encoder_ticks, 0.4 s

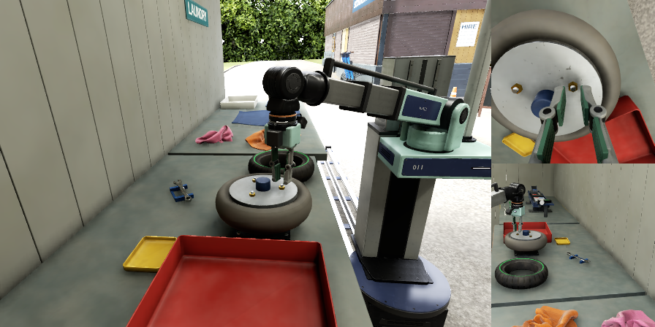R joints 52 102 125 125 0 -103 158, 480 -544 143, 0 0 -100, 49 87 0, 20. Torso joints 528. Base. Camera 1134 -547 429, -93 -13 -36, -12 99 -3
2636,3214,125,125,2049,881,3841,20,528,0,0,2048

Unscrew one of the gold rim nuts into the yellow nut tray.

2636,3196,123,123,2049,899,3843,20,528,0,0,2048
